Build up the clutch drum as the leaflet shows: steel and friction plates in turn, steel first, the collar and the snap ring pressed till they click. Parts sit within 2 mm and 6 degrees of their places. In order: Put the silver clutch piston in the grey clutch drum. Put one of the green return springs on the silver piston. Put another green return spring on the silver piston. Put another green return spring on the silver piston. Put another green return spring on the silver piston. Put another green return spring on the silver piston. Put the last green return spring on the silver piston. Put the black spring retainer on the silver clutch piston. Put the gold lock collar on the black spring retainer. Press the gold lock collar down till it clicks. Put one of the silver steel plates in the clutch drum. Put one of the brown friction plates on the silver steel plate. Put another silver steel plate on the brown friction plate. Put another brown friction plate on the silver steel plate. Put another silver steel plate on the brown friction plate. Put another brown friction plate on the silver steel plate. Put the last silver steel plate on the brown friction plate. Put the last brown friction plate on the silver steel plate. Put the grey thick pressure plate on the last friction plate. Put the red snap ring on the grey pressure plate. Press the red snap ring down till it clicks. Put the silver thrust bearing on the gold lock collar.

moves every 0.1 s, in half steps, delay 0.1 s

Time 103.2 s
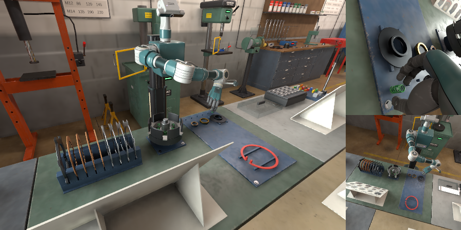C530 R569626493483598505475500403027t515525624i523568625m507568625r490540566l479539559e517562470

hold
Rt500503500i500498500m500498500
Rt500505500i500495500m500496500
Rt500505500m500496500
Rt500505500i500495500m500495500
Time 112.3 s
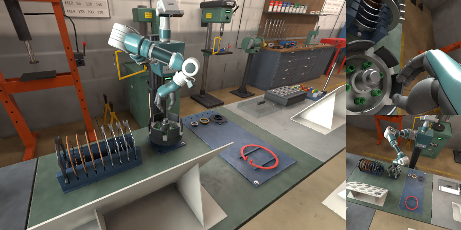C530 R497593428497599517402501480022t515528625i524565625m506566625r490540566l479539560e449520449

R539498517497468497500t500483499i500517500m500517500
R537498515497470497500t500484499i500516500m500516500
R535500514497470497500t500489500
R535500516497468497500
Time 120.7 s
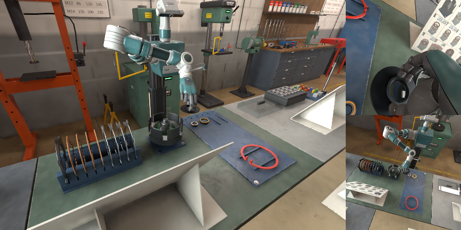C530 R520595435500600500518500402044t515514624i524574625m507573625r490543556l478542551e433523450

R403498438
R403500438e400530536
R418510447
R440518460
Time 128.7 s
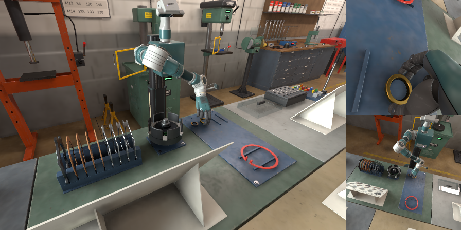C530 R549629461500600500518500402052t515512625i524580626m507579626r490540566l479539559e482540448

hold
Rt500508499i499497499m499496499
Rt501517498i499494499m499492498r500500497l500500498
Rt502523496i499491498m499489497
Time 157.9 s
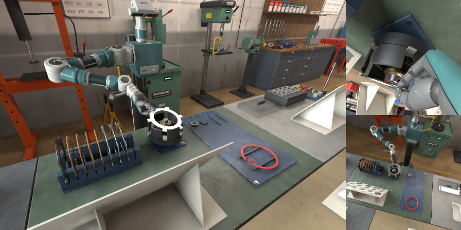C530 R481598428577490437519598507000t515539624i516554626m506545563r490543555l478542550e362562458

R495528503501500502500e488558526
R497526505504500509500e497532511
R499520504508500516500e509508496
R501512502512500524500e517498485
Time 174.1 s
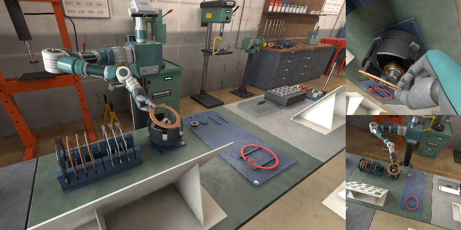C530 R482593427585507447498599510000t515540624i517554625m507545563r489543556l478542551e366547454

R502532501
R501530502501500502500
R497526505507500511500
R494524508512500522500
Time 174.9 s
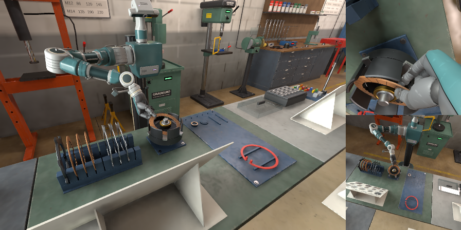C530 R481606428581529449479595521000t516540624i517554625m507545563r489543556l478542551e373543449

R497514505511500518500
R497506505
hold
hold
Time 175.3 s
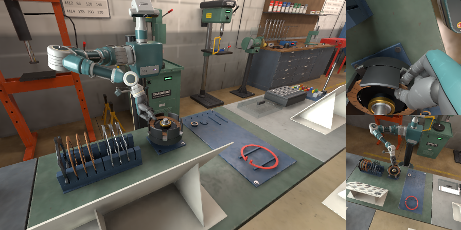C530 R481609428577540451469591527000t516540624i517554625m507545563r489543556l478542551e376541448

Rt501505498i500495498
Rt500501500i500501500
Rt500499500
Rt500499500i500502500
Rt500498500i500502500
Rt500497500i500502500
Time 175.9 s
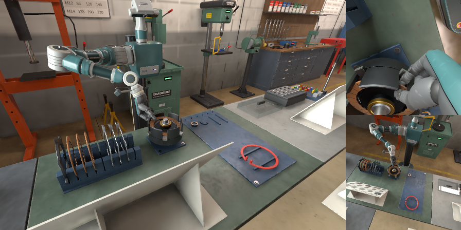C530 R480609428577541451469591527000t515538624i517556626m507545563r489543556l478542551e376541448

Rt501496500i500504500
hold
Rt500498500i499504500
Ri499504500
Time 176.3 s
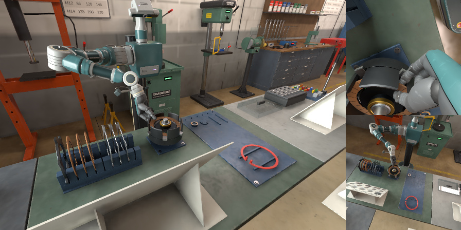C530 R480609428577541451469591527002t516534624i517558625m507545563r489543556l478542551e376541448

hold
hold
R496502507i499505501
R487502514
R478502518
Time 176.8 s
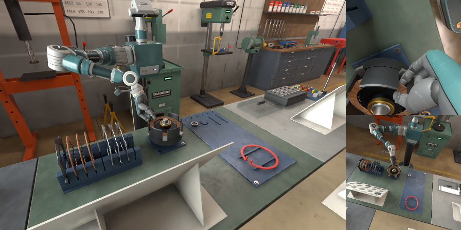C530 R479608429577540451469591527002t516534624i516558624m507545563r489543556l478542551e375542448

R474502519
R475500517i500504501
R477500516
R483500513i500502501
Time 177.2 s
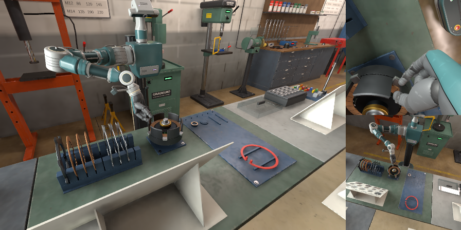C530 R474609432577541451469591527004t516534624i516563626m507545563r489543556l478542551e370543452

R492498508i500498500m500499503r500499502l500499502
R499498504i500497500m500500504r501497504l501498503
Rm500497506r500498506l501498506
Rm500500506r500499503l500499504
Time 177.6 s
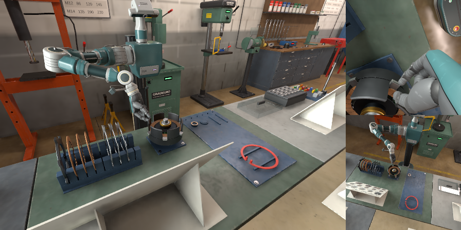C530 R473609432577540451469591527002t516534624i516561626m507543568r490540561l479540556e368544453

Rt499499500r500500502l500500503
Rm500501504r500500502l500500502
R501500502
Rm500500502r500500502
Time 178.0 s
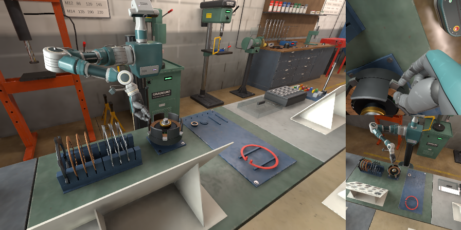C530 R473609432577540451469591527003t515533624i516560626m507543572r490540563l478540558e368544453

Rm500500502r500500502l501500501
Rr500500502
Rr500500502
R499494502501500502500l500500501
R495470503499490513500
R488440503500480525500e501464504
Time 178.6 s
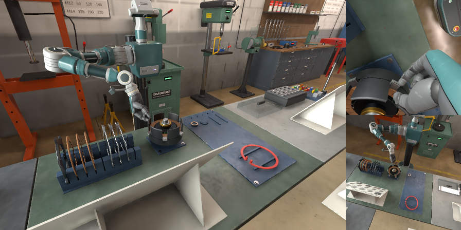C530 R472608432577542452468591527003t515533624i516560626m507543574r490540566l479540559e368543453

R488424503499476529500e505454503
R487424499500474531500
R487434491500474531500
R486440479500474531500
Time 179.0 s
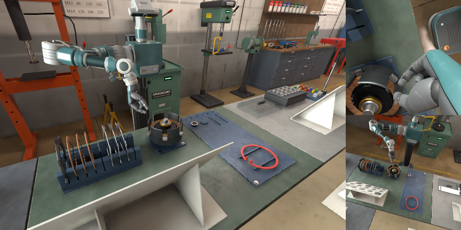C530 R469593432573559466443581518004t515533624i516560626m507543574r490540566l478540560e370534453

R485448467500474531500
R485456456500474533500
R485462450500474533500
R485464450500474531500
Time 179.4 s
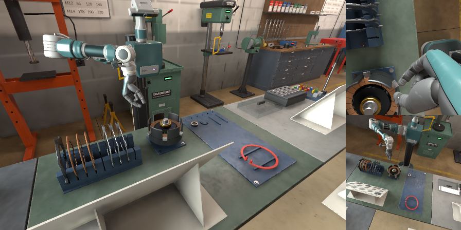C530 R465585423563575480425566505004t515533624i516560626m507543574r490540566l478540560e376528451

R485468450499474529500e535470491
R485474452497476530500
R485480450498476532500
R485484450498474532500
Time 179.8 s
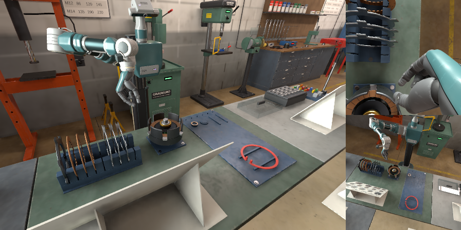C530 R461580413549586489413548490004t515533624i516560626m507543574r490540566l478540560e384522449

R485490450500474531500
R485496450498474532500
R485502450498474533500
R485506450498474533500
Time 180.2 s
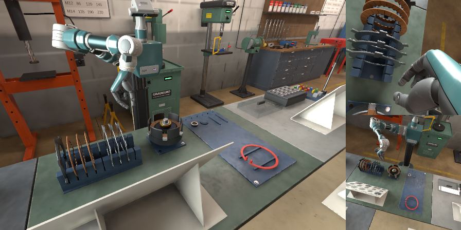C530 R457579402530595497408528473004t515533624i516560626m507543574r490540566l478540560e392520446

R485508450498474532500
R483510451498474532500
R484510453498474532500
R486510456499476529500
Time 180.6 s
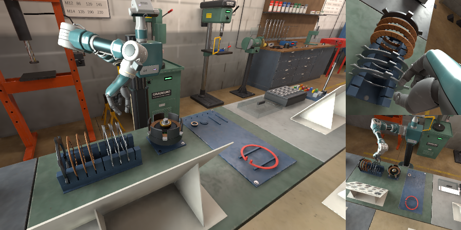C530 R454581393511599500410510458004t515533624i516560626m507543574r490540566l478540560e400520444

R493506473499486519500
hold
hold
R499498504
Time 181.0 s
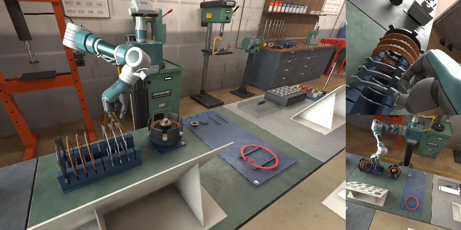C530 R452583387499600501413500450004t515533624i516560626m507543574r490540566l478540560e404520443

R501500502
R501514502
R499530502
R497538503e501510496
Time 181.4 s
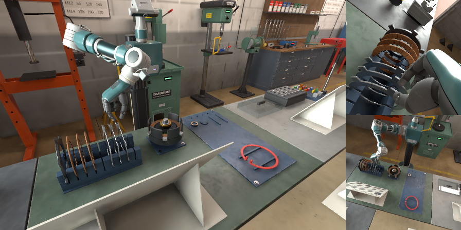C530 R452585387500600500413500450004t515533624i516560626m507543574r490540566l478540560e404521443

R499536502
R501532504
R503526503
R501514502i499501500
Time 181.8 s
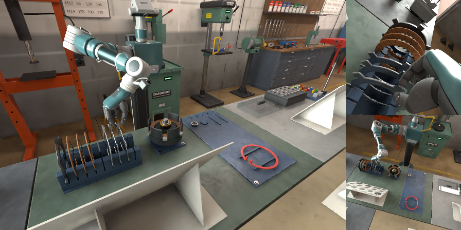C530 R451592387500600500413500450003t515533624i516559626m507543574r490540566l478540560e404523442

hold
hold
Ri499503500
Rt500503500i500499500
Rt500505500i500497501
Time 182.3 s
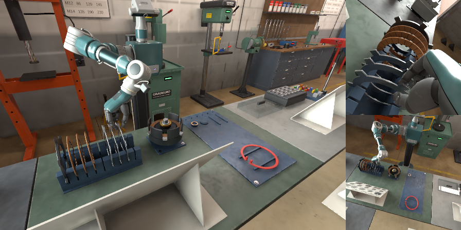C530 R452593387499600500413500450002t515534624i516558625m507543574r490540566l478540560e404523442

Rt500505500
Rt500505500i500495500
Rt500502500i501495499
Rt501505498i501494498m500500499r500500499l500500499
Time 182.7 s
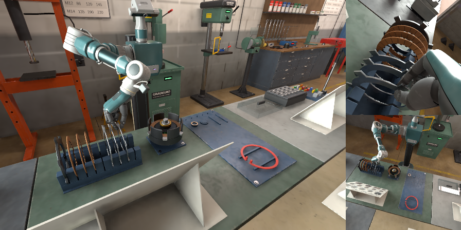C530 R451593387500600500413500450000t515538625i516554626m507543574r490540566l478540560e404523442

Rt501508497i502492497m500500497r500500497l500500498
Rt501511496i502489496l501500497
Rm500500497r500500497
Rt501511496m500500497r500500497l501501498
Rm500500497l501500498
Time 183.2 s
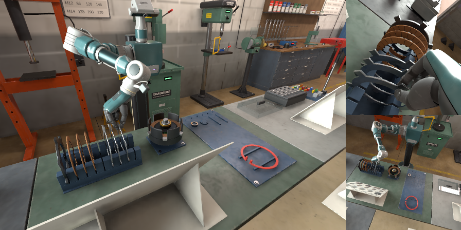C530 R451593387500600500413500450000t515539624i517552625m507544570r490540562l479540557e404523442

Rm500500497r500500497l500500498
Rm500500497l500500498
Rm500500497r500501497l500500498
R503496503
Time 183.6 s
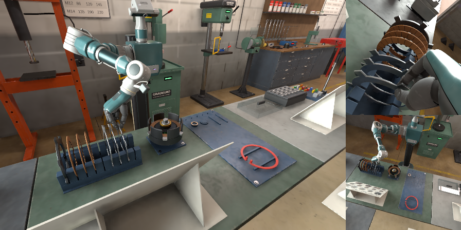C530 R451593387500600500413500450000t515539624i517552625m507544567r490540559l479540554e404523442

Rm500500497r500501498l500501498
hold
hold
R499478504i502489496m500501499r500501499l500501499
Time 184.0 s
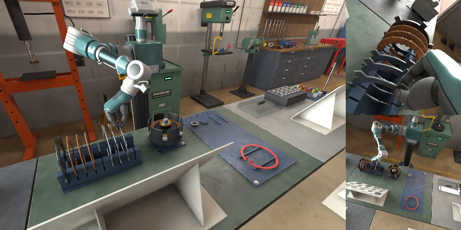C530 R452593387500600500413500450000t515539624i517552625m507544564r490541557l478541552e404523442

R499456504
R501428504
R501410504499498498500r499501499l500500499
R501402504501498496500
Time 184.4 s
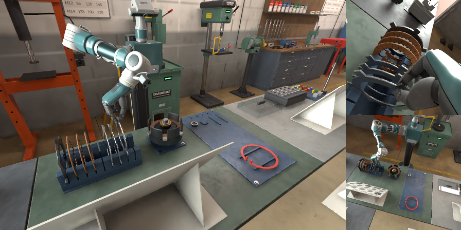C530 R452581387500600500414500450000t516539624i518552626m507545563r490542557l478542551e403519444

R499406502504500493500
R498418501510500483500
R496430501516500473500
R494444502515502471500
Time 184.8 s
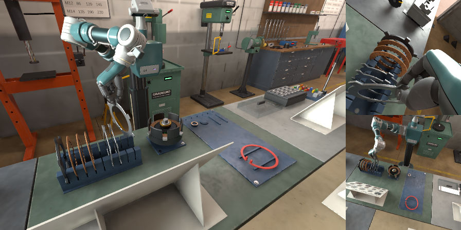C530 R451564387511599507414513450000t515539624i518552626m507545563r490543556l478542551e400514446

R497454505513502472500
R504464514511506472500
R505472519509510471500t503510497
R509482527509514471500e469506508
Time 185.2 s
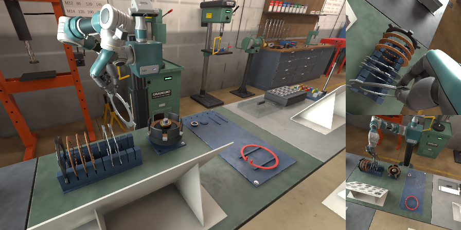C530 R452557389531594514417534456000t515539624i518552626m507545563r490543556l478542551e395515447

R510490532507516469500e463508510
R514496540506520467500
R515502544506522467500
R516506545504524468500
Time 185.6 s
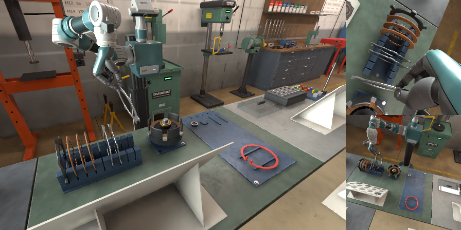C530 R456556396553584512422554469000t515538624i518552625m507545563r490543556l478542551e386517450

R517508543505524470500
R517510543505522472500
R517510543505522472500
R517510543503522470500
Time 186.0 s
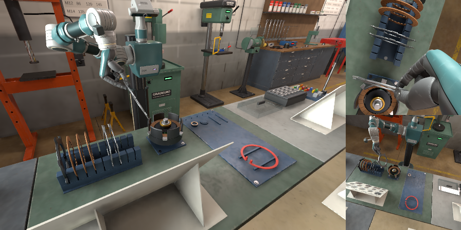C530 R460558405572569503432571485000t515538624i518552626m507545563r490543556l478542551e377523452

R515510544503522470500
R517510543505522470500
R517510541505522472500
R517510543505522472500t503512496
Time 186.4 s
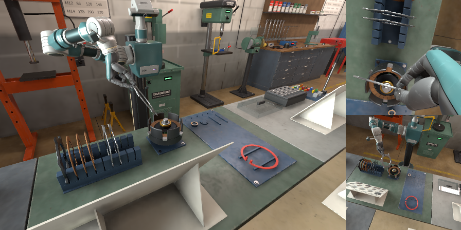C530 R464560412583556493444583495000t515538624i518552626m507545563r490543556l478542551e368529456

R520512544503522470500
R520516544502522468500
R522520544502522468500
R522528538500522469500
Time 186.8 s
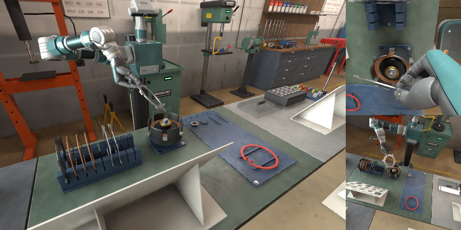C530 R469563421591535478465594506000t516538624i518552626m507545563r490543556l478542551e361536460

R523534531497522472500
R523544525493520473500
R526552522492518475500
R528560520489520474500
